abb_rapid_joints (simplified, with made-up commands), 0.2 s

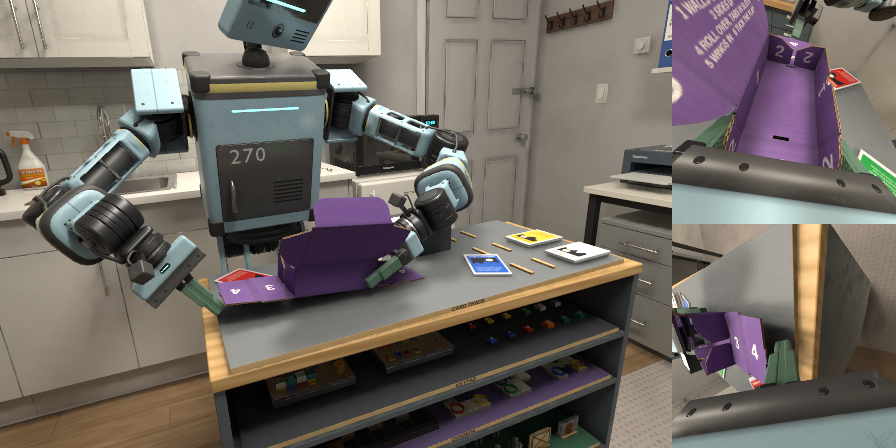R joints 60 43 -41 92 86 -74 20, 526 -206 36, 11 62 -78, 18 -78 -60, 0. L joints 82 41 -84 86 134 -41 98, 516 68 40, 3 -89 -46, -100 -2 -1, 105. Torso joints 456. Base. Camera 1167 -229 343, -89 35 -28, 38 92 -5
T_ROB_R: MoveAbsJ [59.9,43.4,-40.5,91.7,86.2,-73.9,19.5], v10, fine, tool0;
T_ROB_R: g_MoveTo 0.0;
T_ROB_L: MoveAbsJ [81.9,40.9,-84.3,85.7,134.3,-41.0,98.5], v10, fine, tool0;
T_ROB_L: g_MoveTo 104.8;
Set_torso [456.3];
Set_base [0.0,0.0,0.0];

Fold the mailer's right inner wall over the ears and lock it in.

T_ROB_R: MoveAbsJ [60.3,42.1,-40.9,92.7,85.4,-73.7,21.8], v100, fine, tool0;
T_ROB_L: MoveAbsJ [82.5,40.8,-84.9,85.8,133.8,-40.9,99.4], v20, fine, tool0;
T_ROB_L: g_MoveTo 98.4;
